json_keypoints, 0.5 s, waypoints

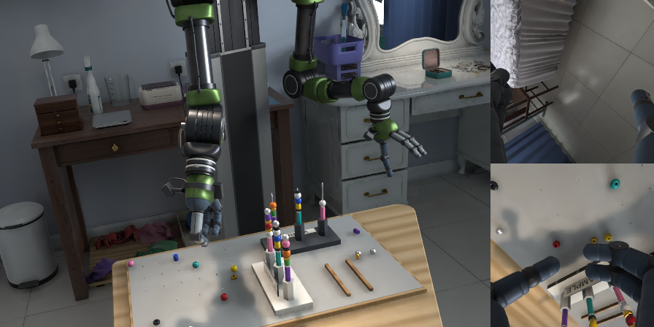R 510 -503 132, -1 1 -100, -66 75 1, 23, tips 0 -21 130, 12 19 130, -12 20 131. L 438 224 68, 66 0 -76, -75 6 -65, 126, tips 0 75 145, 12 -74 147, -12 -74 147. Base. Camera 1346 -957 670, -77 52 -37, 59 81 -9
{"right": {"points": [510.3, -504.5, 251.9, 523.8, -519.5, 131.7, 495.6, -487.0, 132.2], "thumb": [0.0, -20.9, 129.8], "index": [11.5, 18.8, 130.1], "middle": [-11.5, 19.7, 130.8]}, "left": {"points": [359.3, 224.3, 158.5, 382.8, 227.9, 20.1, 493.0, 219.7, 115.6], "thumb": [0.0, 75.2, 145.4], "index": [11.5, -74.1, 146.5], "middle": [-11.5, -74.1, 146.5]}, "base": [0.0, 0.0, 0.000]}

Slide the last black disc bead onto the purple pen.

{"right": {"points": [531.0, -628.6, 202.1, 542.5, -647.3, 82.2, 521.2, -609.8, 82.1], "thumb": [0.0, -21.0, 130.2], "index": [11.5, 18.9, 130.1]}, "left": {"points": [359.2, 223.9, 158.5, 382.8, 227.7, 20.1, 492.9, 219.4, 115.7]}, "base": [0.0, -0.1, 0.000]}
